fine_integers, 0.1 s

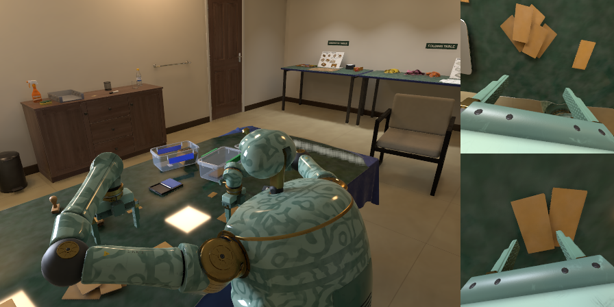R 533 -181 33, 0 -3 -100, 19 -98 3, 75. L 480 336 232, 0 0 -100, 0 -100 0, 110. Base. Camera -340 601 800, 70 -61 -38, -66 -75 -1
53291,-18086,3275,30985,2927,35,7501,47969,33579,23225,31413,10,1,11000,0,0,0

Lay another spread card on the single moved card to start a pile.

52500,-18255,1814,30854,3050,81,7501,47972,33620,23208,31412,12,1,11000,8,-3,-1
